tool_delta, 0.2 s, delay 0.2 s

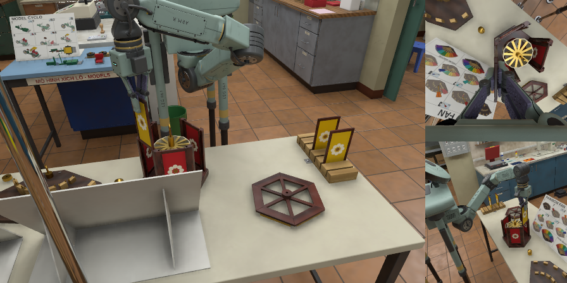R -202 344 715, 0 100 -1, 75 1 66, 4. Base. Camera 644, -2 54 84, 100 3 0

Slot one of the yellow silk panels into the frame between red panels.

R501501570500500500496
